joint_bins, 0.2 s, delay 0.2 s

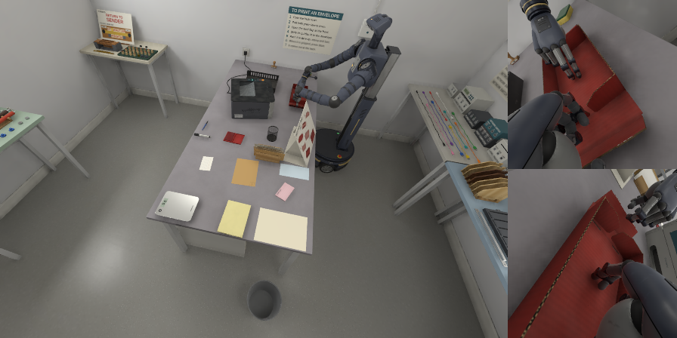R joints 33 31 -53 92 62 -55 -53, 512 -69 15, 27 -1 -96, 5 100 0, 93, tips 15 -5 124, 25 106 124, 7 99 125, -9 41 66, -21 39 60. L joints 48 43 -62 81 96 -66 -69, 511 183 46, 0 0 -100, 3 100 0, 29, tips 16 -16 107, 16 -77 108, 6 -44 75, -10 -40 66, -21 -39 60. Torso joints 710. Base. Camera 625 1927 1189, 8 -61 -78, -98 -21 6

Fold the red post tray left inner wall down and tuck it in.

128 128 128 128 128 128 128 205 128 128 128 128 125 128 128 128 128 128 128 128 128 128 128 128 128 128 128 128 128 128 76 128 128 128 128 128 128 128 128 128 128 128 128 128 128 128 128 128 128 128
